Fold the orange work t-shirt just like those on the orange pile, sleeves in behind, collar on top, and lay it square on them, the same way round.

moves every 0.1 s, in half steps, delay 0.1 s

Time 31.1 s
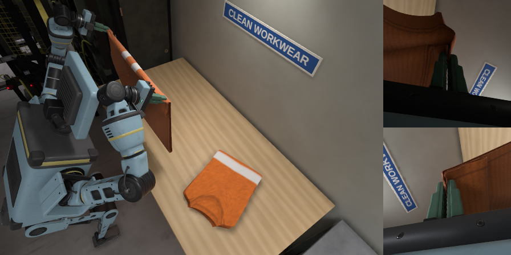C551 R481660413570554547454584470004e462683334 L395660541570554546545416530004e316696524

R556560537496500505500 L554560538497500506500
R559560537497500506500 L559560537497500506500
R557560538497500506500 L559560537496500505500
R555558535496500505500 L556558537496498505500
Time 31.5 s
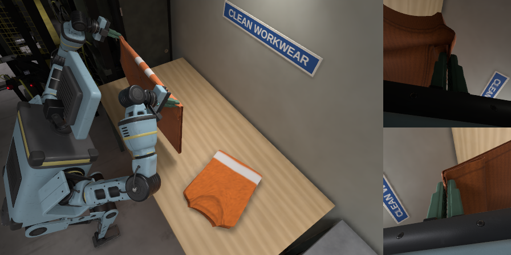C551 R493673421567559545450580467004e466690338 L407673549568559544549419533004e322700526

R552556534496500505500 L552556534497500506500
R550554531498500504500 L550554533499500505500
R548552530498500504500 L547552533498500504500e522510501
R546548531498500504500 L546550531498500504500
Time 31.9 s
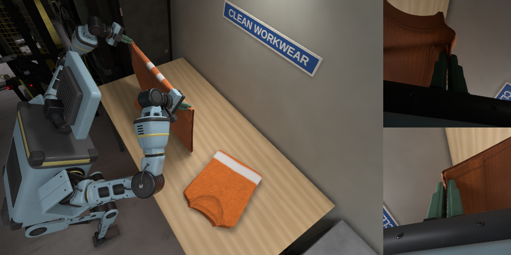C551 R505685429564563543448578465004e468696342 L419685556565563543552422535004e328704526

R545546529498500504500 L543546530498500504500
R544546528498500504500 L542544529498500504500
R541542527498500504500 L540542525498498504500
R537538524 L537538524
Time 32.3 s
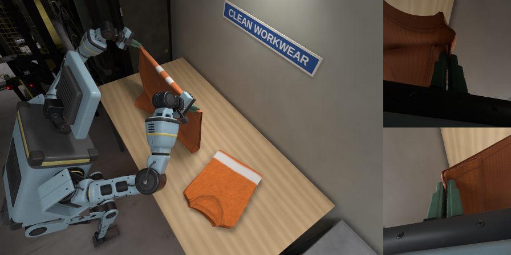C551 R515696435562566542445575463004e469700348 L428695563563566541555425536004e335706526

R534534522499500503500 L535536524498500504500
R533532520498500504500 L533530520
R529528518 L529528518499500503500
R523524516498500501500 L525524518
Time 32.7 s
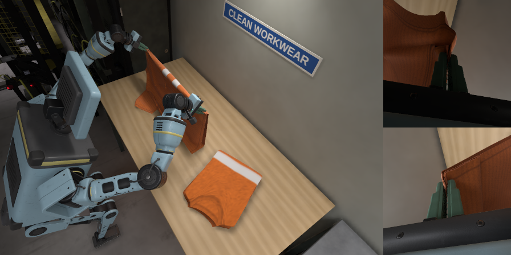C551 R522703440561568541443573462004e470703353 L436703568562568540556426537004e341708525

R521520513 L521520513498500501500
R518516510499500503500 L516516511
R514512508 L512512509498500501500
L505506504
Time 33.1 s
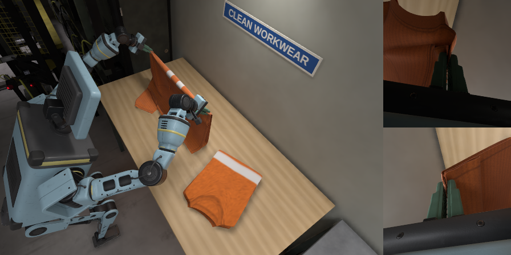C551 R527707443560569541442572462004e469704356 L440707571561568540557427538004e345708524

hold
hold
L500500500
R500500500
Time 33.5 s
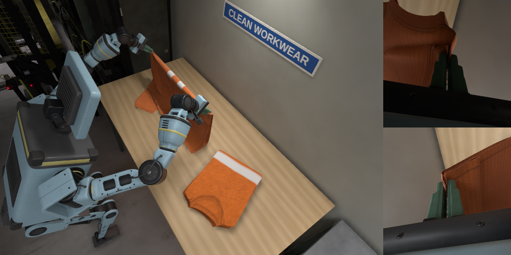C551 R527708443560569541442572462004e469704356 L440708571561569540557427538004e346708524

hold
hold
hold
hold
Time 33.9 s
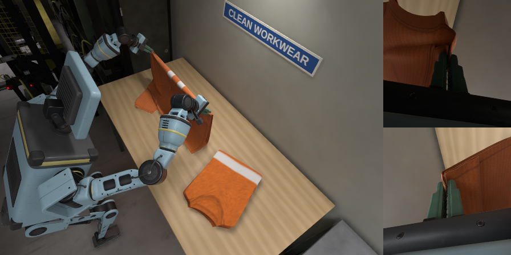C551 R527708443560569541442572462004e469704356 L441708571561569540557427538004e346708524

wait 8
R496504498 L495504499
R491506493 L491506496
R488510491498502501500 L486510492499500503500
R484514489 L484514489
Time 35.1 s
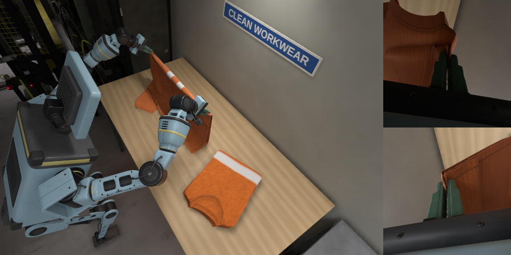C551 R525709442560569540442572462004e470705354 L439709570560569540557428538004e343709525

R480520486 L480518486
R477522484 L476520486
R473522481498500501500 L472522484499500503500e465510511
R470524480 L470526480e461508509
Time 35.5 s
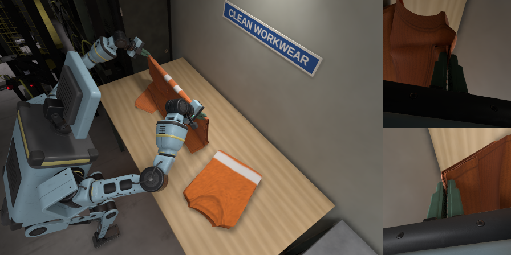C551 R520713439560570540442572462004e471708349 L434714567560570540558428539004e337712527

R469530479498500504500 L467528480
R468532477 L466532478498500501500
R465534476 L464536477498500504500
R463536476 L464536477
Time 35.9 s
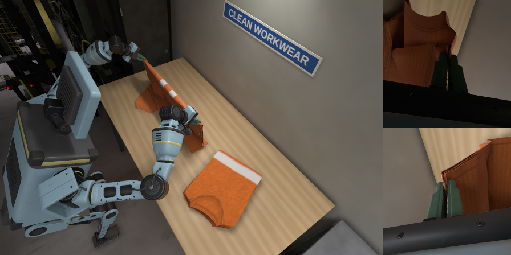C551 R513720434559571539441571461004e472712342 L427720562559571539559429539004e327716529

R462538474498500504500 L461538477498500504500
R462540474 L461538477
R462542474 L460540475
R462542474497502502500 L460542475499500503500
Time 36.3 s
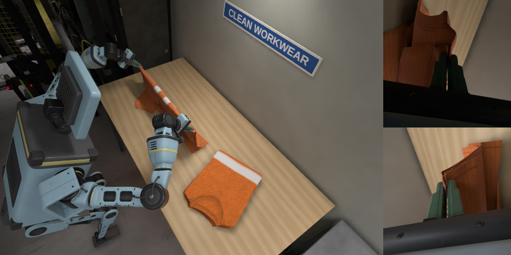C551 R504729429558572539440570460004e472716334 L418729556558572539560430540004e316720529

R460544472 L460544475498500504500
R460544475498500504500 L460544475498500504500
R462546474 L460546475
R462546474 L462546474499500503500
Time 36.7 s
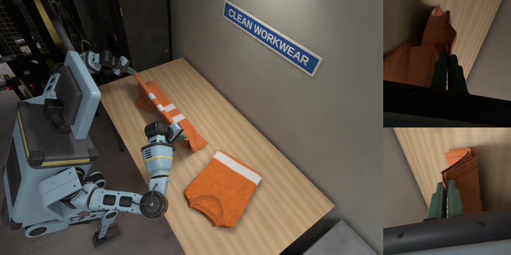C551 R496739423557573538439568460004e472720328 L410739551557573538561432540004e306723528

R462546474497500502500 L463546476498500504500
R463546476 L463546476
R465544476499500503500 L464546477
R465544476499500503500 L465544479499500503500
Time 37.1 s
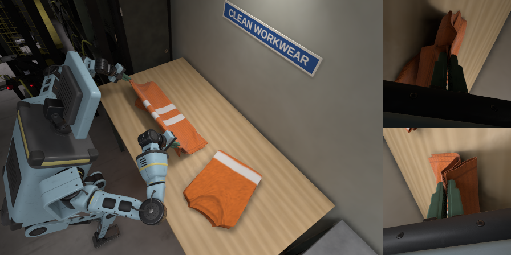C551 R488749417556574537438567459004e471725323 L402749545556574538562433541004e296725526

R466544478 L466544478498500504500
R469544479497500502500e495510484 L467542480
R470540480 L470540480
R473538481499500503500 L471540482499500503500
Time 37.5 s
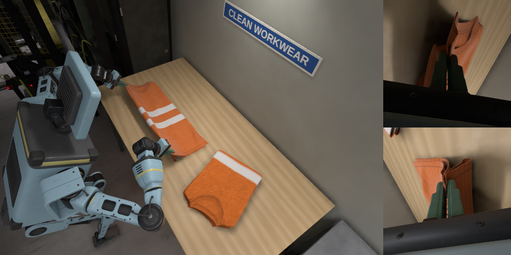C551 R481758413555575536438566458004e470728319 L395758540555575537563434541004e288725523

R474538483 L474538483
R478534485 L478534485498500501500
R480532486497502502500 L479532487
R481528488 L481528488499500503500
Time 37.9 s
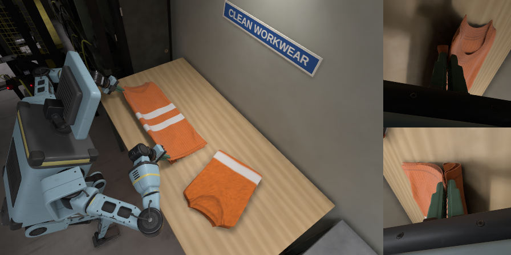C551 R476765409554576535437565458004e469731316 L389765537554576536563435542004e283724521

R484524489499500503500 L482524490
R488520491 L486520492
R489516493 L489516493498500501500
R493512495498500501500 L493512495
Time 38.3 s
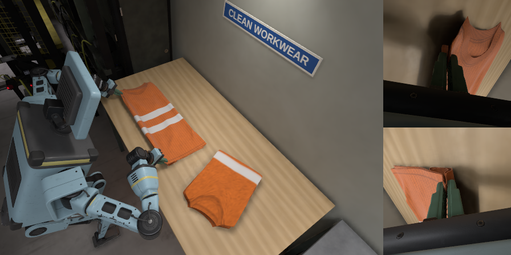C551 R472770407554577535436564458004e468733315 L386770535553576536564436542004e280724519

L496506498
hold
hold
hold
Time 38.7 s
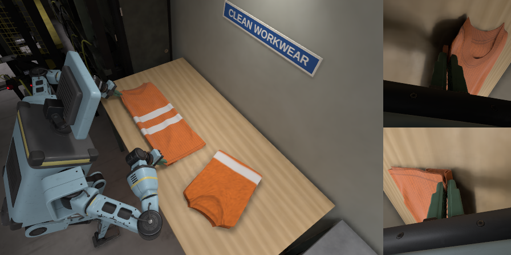C551 R472771407553577535436564458004e468734315 L386771535553577536564436542004e280724519

R500500500500500500522 L500500500498500501522
hold
hold
hold
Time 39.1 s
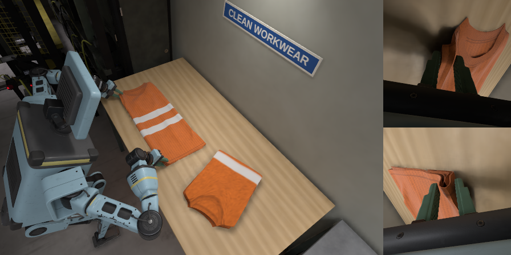C551 R472771407553577535436564458026e468734315 L386771535553577535564436543026e280724519

R499500498 L497498499
R495498496499500503500 L491496496499500503500
R490494492498500504500 L486494492
R488490491496500505500 L485492490499500503500
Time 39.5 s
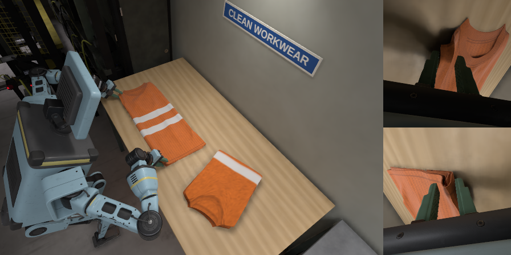C551 R471770406552578534435563457026e468733314 L384770534552578535565437543026e279723519

R486488492496498505500 L486488492498500504500
R486484492497498506500 L486484492496500505500
R488480491497500506500 L489480493496500505500
R487478494495500507500 L491476493496500505500
